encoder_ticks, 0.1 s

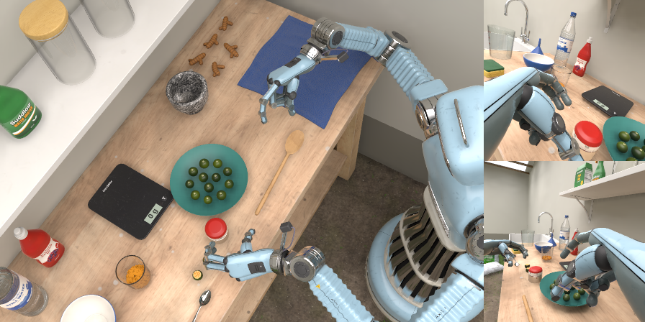R joints 4 69 46 119 105 -62 22, 471 -299 210, 14 62 -77, 94 18 30, 28, tips 17 59 127, 25 146 127, 6 60 77, -9 59 61, -16 49 87. L joints 71 48 -47 103 32 -51 109, 700 -16 105, 16 -80 -57, -98 -18 -2, 91, tips 15 -14 123, 25 -120 127, 6 -124 127, -9 -59 62, -16 -49 83. Torso joints 276. Camera 593 457 1476, 1 -45 -89, -97 21 -12
2091,2830,2577,3396,3242,1342,2295,28,17,59,127,25,146,127,6,60,77,-9,59,61,-16,49,87,2853,2598,1519,3214,2409,1465,3293,91,15,-14,123,25,-120,127,6,-124,127,-9,-59,62,-16,-49,83,276

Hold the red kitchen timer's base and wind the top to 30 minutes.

2170,2903,2501,3329,3296,1285,2135,27,16,60,127,25,146,127,6,60,72,-10,59,63,-13,49,83,2852,2592,1518,3209,2400,1463,3297,91,15,-14,123,25,-121,127,6,-124,127,-10,-58,63,-14,-49,80,276
